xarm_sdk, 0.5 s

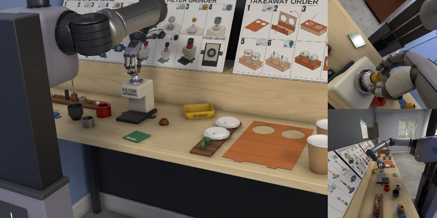R 476 -17 177, 0 1 -100, -100 -5 -1, 28, tips 13 19 104, 20 60 106, 5 59 105, -8 33 55. Base. Camera -827 -889 603, 81 47 -35, 49 -87 -5
arm.set_servo_cartesian([475.6, -17.2, 176.8, -179.7, 0.7, -87.3])
arm.set_gripper_position(300)
arm.move_thumb(13.1, 18.6, 104.4)
arm.move_index(20.3, 60.1, 105.6)
arm.move_middle(5.2, 59.2, 104.9)
arm.move_ring(-8.1, 33.5, 54.9)
base.move(0.0, 0.0, 0.0)

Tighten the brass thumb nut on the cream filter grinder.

arm.set_servo_cartesian([475.2, -16.5, 177.6, -179.8, 0.1, -12.2])
arm.move_thumb(13.2, 18.7, 104.5)
arm.move_index(20.3, 60.2, 105.5)
arm.move_middle(5.2, 59.3, 104.9)
arm.move_ring(-8.1, 33.4, 55.0)
base.move(0.0, 0.1, 0.0)
